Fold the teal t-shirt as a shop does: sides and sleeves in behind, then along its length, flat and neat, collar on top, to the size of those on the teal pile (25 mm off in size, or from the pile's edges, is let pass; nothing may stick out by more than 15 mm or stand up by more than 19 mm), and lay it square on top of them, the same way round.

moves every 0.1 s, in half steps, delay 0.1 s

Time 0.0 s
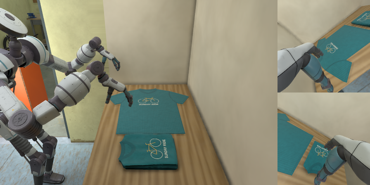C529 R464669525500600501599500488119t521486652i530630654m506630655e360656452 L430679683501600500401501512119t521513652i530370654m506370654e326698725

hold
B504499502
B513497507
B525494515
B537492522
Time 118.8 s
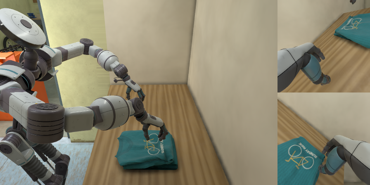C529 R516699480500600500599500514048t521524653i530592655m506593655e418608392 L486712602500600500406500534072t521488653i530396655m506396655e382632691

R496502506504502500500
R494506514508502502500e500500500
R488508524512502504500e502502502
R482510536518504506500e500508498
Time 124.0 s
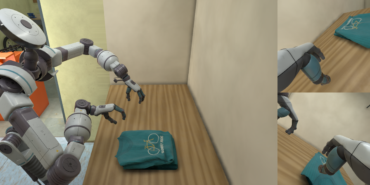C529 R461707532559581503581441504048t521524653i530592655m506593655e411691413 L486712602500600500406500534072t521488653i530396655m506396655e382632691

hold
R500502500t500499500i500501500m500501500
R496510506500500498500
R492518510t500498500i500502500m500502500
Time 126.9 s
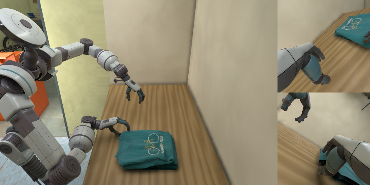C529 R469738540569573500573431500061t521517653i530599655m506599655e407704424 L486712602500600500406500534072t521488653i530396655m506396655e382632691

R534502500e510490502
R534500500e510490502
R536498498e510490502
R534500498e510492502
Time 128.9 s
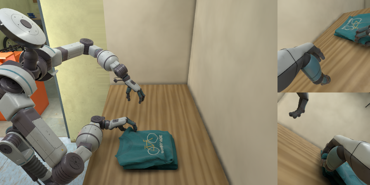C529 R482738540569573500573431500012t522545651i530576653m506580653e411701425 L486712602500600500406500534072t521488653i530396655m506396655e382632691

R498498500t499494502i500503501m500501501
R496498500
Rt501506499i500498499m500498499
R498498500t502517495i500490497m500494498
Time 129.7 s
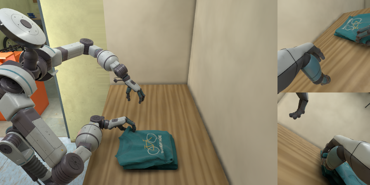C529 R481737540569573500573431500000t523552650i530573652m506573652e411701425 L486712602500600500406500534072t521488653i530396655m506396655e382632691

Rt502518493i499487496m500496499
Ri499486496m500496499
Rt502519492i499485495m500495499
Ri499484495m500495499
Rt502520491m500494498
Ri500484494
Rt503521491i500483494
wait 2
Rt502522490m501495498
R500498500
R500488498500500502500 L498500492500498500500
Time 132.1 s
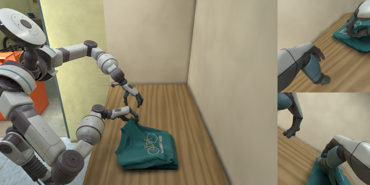C529 R488711533561579506579439509000t523552651i529572654m506568652e416681410 L482712585500600500403500524073t521489653i530395655m506395655e393636685

R526448464500488510500e498438450 L494504460500494500500t500501500i500499500
R530450462498488510500t502523490 L494506458500494500500
R532452460498486510500 L496506460500496500500
R532458460498486512500 L496506462500496500500
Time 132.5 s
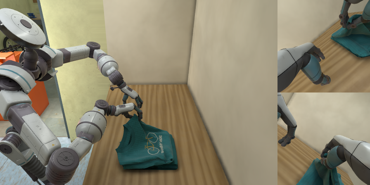C529 R494700525554584510582445517000t523552651i530572654m506568652e415668399 L481713576500600500402500519074t521489653i530395655m506395655e400638681

R532462460498488512500 L494506462502494500500m500499500
R534466462498486510500 L494508462500494500500e534506474
R534470464498486510500e490440466 L496508464500494500500
R534472464496486510500 L498506466500496500500
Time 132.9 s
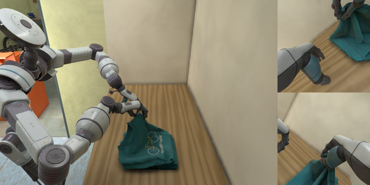C529 R500693517546588514584452527000t523552651i530572654m506568652e413656391 L480715568500600500401500515075t521490653i530395655m506394655e406640676

R534474466496486510500 L496508466500496500500t500501500i500499500
R534480468496486510500 L494510470500494500500
R534480470498488510500 L496506470
R532482470498490508500 L498506474500496500500
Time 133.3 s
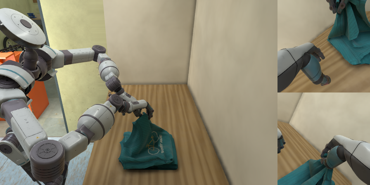C529 R508688510537591515584460537000t523552651i530572654m506568652e412645387 L479717561500600500401500511076t521490653i530394655m506394655e412643671

R528486472498490506500 L496506476
R526488476498490506500 L496506478500498500500
R522490480498492506500 L498506482500498500500
R514494488 L500504490
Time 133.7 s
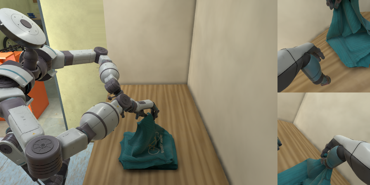C529 R514685504531593517583464543000t523552651i530572654m506568652e412640386 L478718555500600500400500509076t521490653i530394655m506394655e415645667

hold
hold
hold
hold
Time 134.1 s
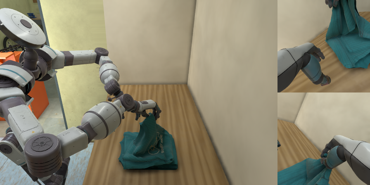C529 R515684503530594517583465544000t523552651i530572654m506568652e412639386 L478718555500600500400500509076t521490653i530394655m506394655e415645667

hold
hold
hold
hold
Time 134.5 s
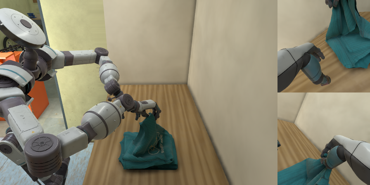C529 R515684503531594517583465544000t523552651i530572654m506568652e412639386 L478718555500600500400500509076t521490653i530394655m506394655e415645667

hold
hold
hold
hold
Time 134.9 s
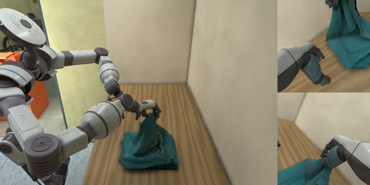C529 R515684503531594517583465544000t523552651i530572654m506568652e412639386 L478718555500600500400500509076t521490653i530394655m506394655e415645667

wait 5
L502500488500498500500
L506500476
L508502466500498500500e528502470
L508506464502496500500
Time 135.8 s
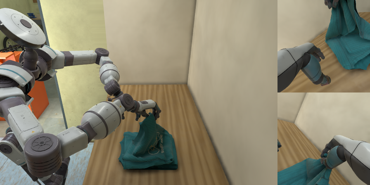C529 R514684503531594517583465544000t523552651i530572654m506568652e412639386 L479718551500600499400500508076t521490653i530394655m506394655e419646663

L510508462
L512510460500496500500
L512512460
L510514460500496500500
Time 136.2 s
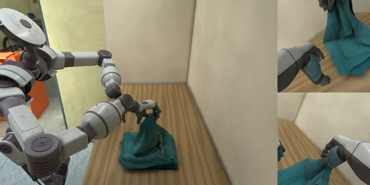C529 R515684503531594517583465544000t523552651i530572654m506568652e412639386 L482720543500600500400500505076t521490653i530394655m506394655e425649655

L512518462e526512460
L514520464500496498500e524510462
L516522466500496498500e522514464
L514526470500496500500
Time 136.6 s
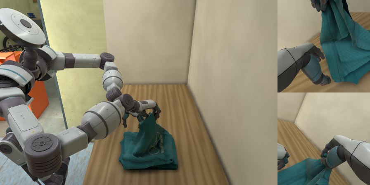C529 R515684503531594517583465544000t523552651i530572654m506568652e412639386 L484724535500600500400500502076t521490653i530394655m506394655e431652646

L514530474
L514534478
L508536488500498498500
L502532496
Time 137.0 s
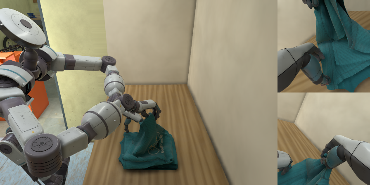C529 R515684503531594517583465544000t523552651i530572654m506568652e412639386 L487731529499600500400499501076t521490653i530394655m506394655e433657640

L500526500e498510498
L498526500e498506498
L498526502500500502500t501499500
hold
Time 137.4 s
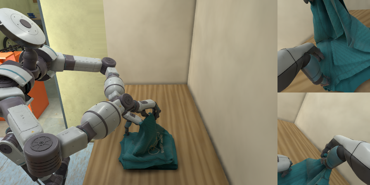C529 R514684503531594517583465544000t523552651i530572654m506568652e412639386 L488734529501600500400501500077t520491653i530394654m506394655e433657640

L500526502t502499500
hold
Lt503498501
hold
hold
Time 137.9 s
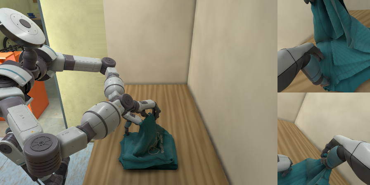C529 R514684503531594517583465544000t523552651i530572654m506568652e412639386 L488734529501600499400501500077t520491653i529394654m506394655e433658640

Lt504498500
Lt504497500i501499501
hold
hold
Lt505497501
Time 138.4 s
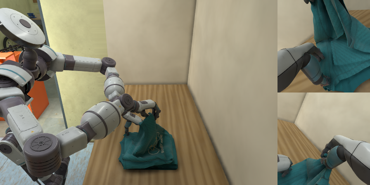C529 R514684503531594517583465544000t523552651i530572654m506568652e412639386 L488734529501600499400501500076t520491653i529394655m506394655e433658640

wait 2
L500524502
L500514502
L500506500t503497500i501501500m500502500
L500504500t501500500i500499500m500501500
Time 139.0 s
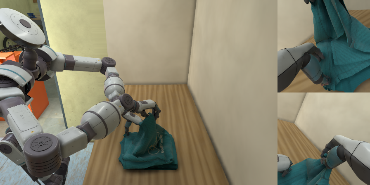C529 R514684503531594517583465544000t523552651i530572654m506568652e412639386 L488733529501600500400501500075t522490654i530394655m506394655e433657640

Lt500490500i500506500m500504500
Lt500478498i500514499m500508499
Lt501469496i500520498m500511498
Lt501472494i500520497m500512498
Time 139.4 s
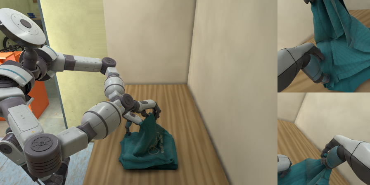C529 R514684503531594517583465544000t523552651i530572654m506568652e412639386 L488733529500600500400500500048t522472652i530405654m506402654e433657640

Lt501484497i500514498m500511499
Lt500498500i500507499m500509500
Lt499505502i500502501m500505501
Lt499509502i500498501m500500501
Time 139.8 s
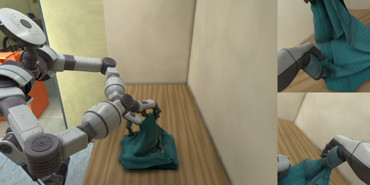C529 R515684503531594517583465544000t523552651i530572654m506568652e412639386 L488734529500600500400500500024t523459650i530417653m506413653e433658640

Lt499514502i500493501m500495501
Lt499516502i500490501m500493501
Lt499514502i500490501
Lt499511501i500492501
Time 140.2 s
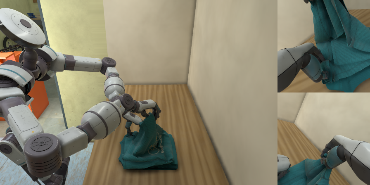C529 R514684503531594517583465544000t523552651i530572654m506568652e412639386 L488734529500600500400500500045t522474652i530410654m506407654e433657640

Lt500507501i500493501
Lt500505501
Lt500498501i500499501m500502500
Lt500494500i500501500m500501500
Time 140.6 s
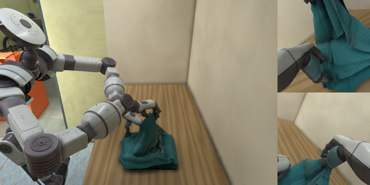C529 R514684503531594517583465544000t523552651i530572654m506568652e412639386 L488734529500600500400500500053t521480654i530407654m506407654e433657640

Lt501484498i500508499m500504499
Lt502475495i500514497m500507498
Lt502473493i500518496m500510497
Lt502478494i500516497m500510498
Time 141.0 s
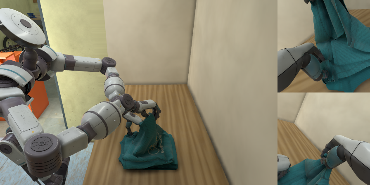C529 R515684503531594517583465544000t523552651i530572654m506568652e412639386 L488734529500600500400500500021t523458650i530418652m506414653e433658640

Lt501486496i500512498m500508499
Lt500494499m500506500
Lt500495499i500507499m500505500
Lt500495499m500504500
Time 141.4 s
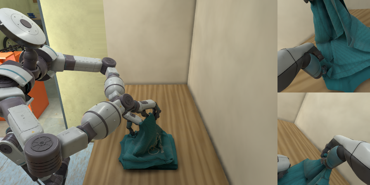C529 R514684503531594517583465544000t523552651i530572654m506568652e412639386 L488734529500600500400500500005t523449648i530425652m506422652e433658640

Lt500493498i500508498m500505500
L500498500i500509498
L500496500t501490497i500511497m500505499
Lt501485495i499514496m501506498
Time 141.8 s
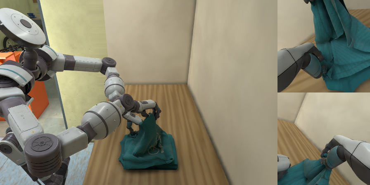C529 R515684503531594517583465544000t523552651i530572654m506568652e412639386 L488733529500600500400500500003t523449649i530426653m506425652e433657640

Lt502484494i499514495m501507498
Lt502483494i499515495
Li500516494m500507498
Lt502482493
Lt502482493i500518494m500507498
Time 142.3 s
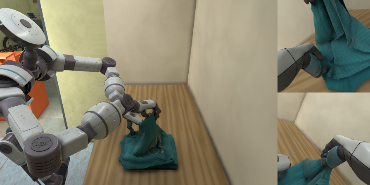C529 R515684503531594517583465544000t523552651i530572654m506568652e412639386 L488733529500600500400500500001t523449650i530426654m506428653e433657640

hold
Lt502481492m500507497
Li499518493m500508497
Lt502480492
hold
Li499519493
Lt502479492
hold
hold
Lt502479491i499520492m501508497
hold
hold
Lt501478491m500509496
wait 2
Li498521492
hold
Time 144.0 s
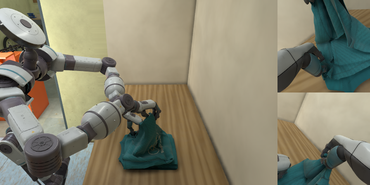C529 R514684503531594517583465544000t523552651i530572654m506568652e412639386 L488733529500600500400500500000t523448651i530426655m505429654e433657640

hold
hold
hold
R504490496500498500500 L498482506
R508482494500496498500 L498462510500500498500
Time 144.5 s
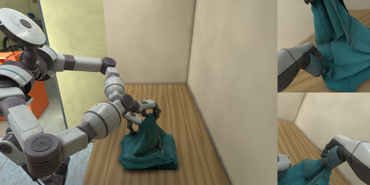C529 R515684503530594517583465544000t523552651i530572654m506568652e412639386 L488732530500600500400500500000t522449651i528426655m505430654e433657641

R508476492500494498500 L500448512500500496500e500470516
R508476492500494498500 L498446512500500496500e500468518
R510472492502494498500 L500444516500500496500e496468520
R510470494502494498500 L502444520500500496500e494470522
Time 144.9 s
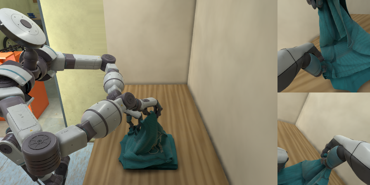C529 R517678501531593519580464548000t523552651i530572654m506568652e411635385 L487720533503600500400503500000t522449651i528426655m505430653e432650645

R512468496502494498500e498478496 L502442522e492470526
R512466498502494498500e500476498 L502444528500502496500e488470528
R512462500502494496500e500478498 L506442532500504494500e482466536
R510462500502492496500 L506444538500504494500e478466540
